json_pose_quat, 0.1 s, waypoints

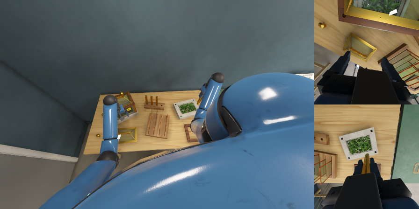R 383 -595 272, 15 -3 -99, -25 -97 -1, 22. L 531 49 218, 0 0 -100, 0 -100 0, 94. Base. Camera 92 -32 957, 48 -25 -84, -46 -89 0
{"right": {"position": [0.383, -0.595, 0.272], "rotation": [0.006, 0.989, -0.126, 0.077], "gripper": 0.022}, "left": {"position": [0.531, 0.049, 0.218], "rotation": [0.000, 1.000, 0.000, 0.000], "gripper": 0.094}, "base": [0.000, 0.000, 0.000]}

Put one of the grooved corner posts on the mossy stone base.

{"right": {"position": [0.359, -0.626, 0.268], "rotation": [0.009, 0.991, -0.109, 0.076], "gripper": 0.000}, "left": {"position": [0.532, 0.049, 0.218]}, "base": [0.001, 0.000, 0.000]}
